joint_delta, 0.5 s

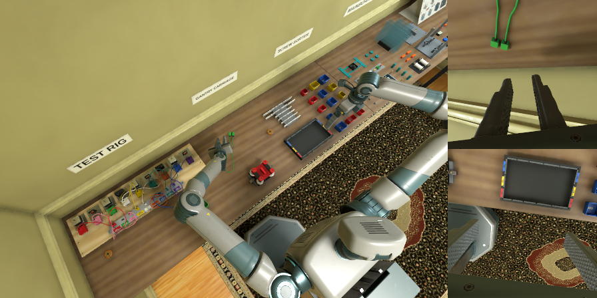R joints -5 124 15 113 124 -84 28, 439 -461 402, 0 0 -100, 0 -100 0, 128. L joints 97 19 -128 89 21 -22 -62, 792 -16 118, 63 -49 -60, 38 87 -32, 30. Torso joints 697. Base. Camera 294 326 1353, 32 -23 -92, -58 -81 0

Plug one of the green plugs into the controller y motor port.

R500501501501501501501500 L446370471357385556398500 B500500500
